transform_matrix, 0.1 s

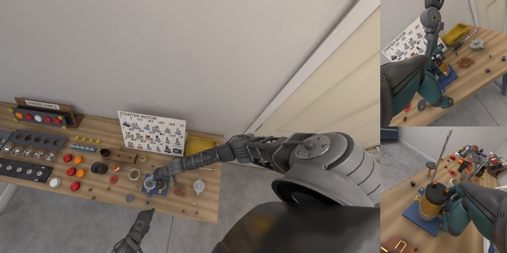R 390 -5 66, -10 12 -99, 77 63 0, 5, tips 13 33 106, 23 61 108, 6 44 74, -10 41 66. L 280 160 173, 0 0 -100, -46 89 0, 36, tips 15 -12 124, 16 -82 126, 6 -43 74, -10 -40 66. Base. Camera 200 -46 1027, 28 -32 -90, -75 -66 0
right matrix: -0.626 0.773 -0.104 0.390 0.763 0.634 0.123 -0.005 0.161 -0.002 -0.987 0.066; gripper: 0.005; thumb: 0.013 0.033 0.106; index: 0.023 0.061 0.108; middle: 0.006 0.044 0.074; ring: -0.010 0.041 0.066
left matrix: -0.886 -0.463 0.000 0.280 -0.463 0.886 -0.004 0.160 0.001 -0.003 -1.000 0.173; gripper: 0.036; thumb: 0.015 -0.012 0.124; index: 0.016 -0.082 0.126; middle: 0.006 -0.043 0.074; ring: -0.010 -0.040 0.066
base: 0.000 0.000 0.000

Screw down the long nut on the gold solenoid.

right matrix: -0.626 0.773 -0.103 0.391 0.763 0.634 0.123 -0.005 0.161 -0.002 -0.987 0.066; gripper: 0.000; thumb: 0.007 0.036 0.107; index: 0.028 0.056 0.108; middle: 0.006 0.044 0.073
